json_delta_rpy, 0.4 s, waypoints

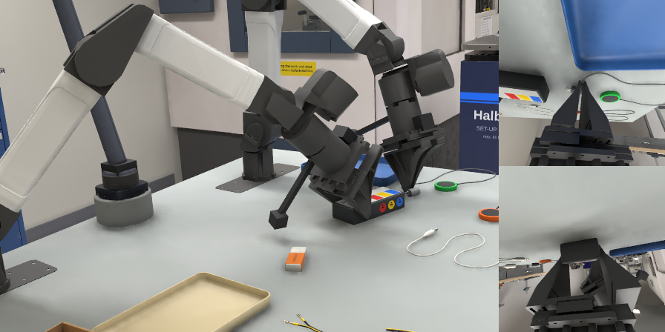R 351 196 15, 19 70 -69, -97 25 -1, 52. L 363 355 14, 35 -11 -93, 30 95 0, 6. Camera 911 -679 392, -64 72 -27, 76 65 -7

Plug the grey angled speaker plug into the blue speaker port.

{"right": {"position": {"x": 0.3, "y": 0.3, "z": 0.9}, "rotation": {"roll": 0.0, "pitch": 0.0, "yaw": -0.3}, "grip": 0.55}, "left": {"position": {"x": 2.8, "y": -0.2, "z": 0.0}, "rotation": {"roll": 0.4, "pitch": -0.1, "yaw": 0.0}, "grip": 0.13}}
